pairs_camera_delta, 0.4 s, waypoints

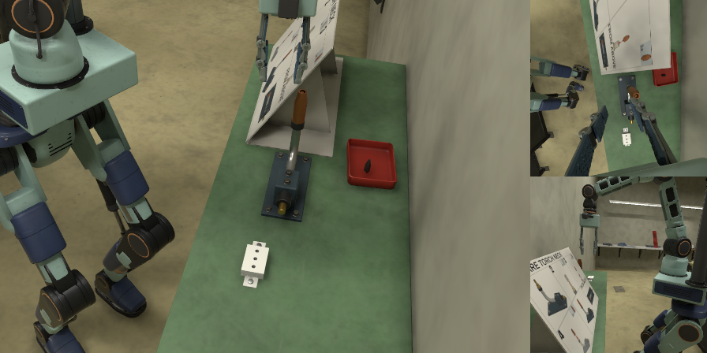R 29 -196 1076, -6 73 68, 100 6 3, 50. Base. Camera 828, 8 -73 -68

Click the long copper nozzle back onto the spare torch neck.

position x=-47 y=-2 z=-9 rotation rx=+0.2 ry=-0.1 rz=+0.1 | base forward=+0 left=+0 turn_left=+0.0
